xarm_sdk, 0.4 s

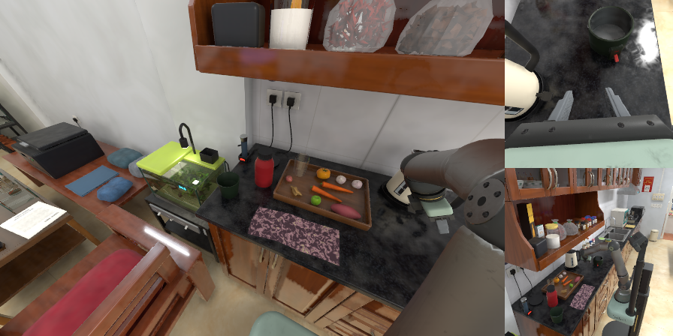R 512 -192 140, 10 -61 -79, -99 -15 0, 56. Base. Head 26 40. Camera 9 187 589, 69 33 -64, 43 -90 0
arm.set_servo_cartesian([512.3, -192.1, 139.9, -179.7, -38.3, -81.7])
arm.set_gripper_position(435)
base.move(0.0, 0.0, 0.0)
head.move(25.7, 40.0)

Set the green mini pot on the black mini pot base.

arm.set_servo_cartesian([469.3, -284.0, 130.9, -180.2, -37.2, -86.1])
base.move(0.0, -0.1, 0.0)
